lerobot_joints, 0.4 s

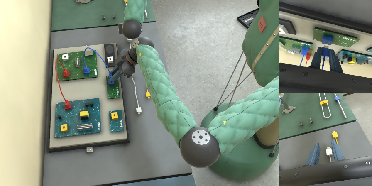R joints 114 34 -132 113 83 -105 -16, 696 -299 97, -1 -77 -64, -100 2 -1, 32. L joints 90 30 -99 113 45 -79 90, 801 -1 96, 65 0 -76, 0 100 0, 21. Torso joints 639. Base. Camera 786 827 1131, -7 -57 -82, -99 13 -1
{"right_j1.pos": 114.0, "right_j2.pos": 34.0, "right_j3.pos": -132.1, "right_j4.pos": 113.5, "right_j5.pos": 83.1, "right_j6.pos": -104.8, "right_j7.pos": -16.3, "right_grip.pos": 29, "left_j1.pos": 89.9, "left_j2.pos": 30.5, "left_j3.pos": -98.5, "left_j4.pos": 112.8, "left_j5.pos": 45.2, "left_j6.pos": -79.3, "left_j7.pos": 89.7, "left_grip.pos": 19, "t1.pos": 638.7, "forward.pos": 0.0, "left.pos": 0.0, "turn_left.pos": 0.0}

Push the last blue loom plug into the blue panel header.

{"right_j1.pos": 113.9, "right_j2.pos": 33.9, "right_j3.pos": -132.0, "right_j4.pos": 113.4, "right_j5.pos": 83.1, "right_j6.pos": -104.8, "right_j7.pos": -16.4, "right_grip.pos": 29, "left_j1.pos": 89.5, "left_j2.pos": 30.6, "left_j3.pos": -98.7, "left_j4.pos": 112.9, "left_j5.pos": 44.7, "left_j6.pos": -79.1, "left_j7.pos": 89.8, "left_grip.pos": 0, "t1.pos": 638.6, "forward.pos": 0.0, "left.pos": 0.1, "turn_left.pos": 0.0}
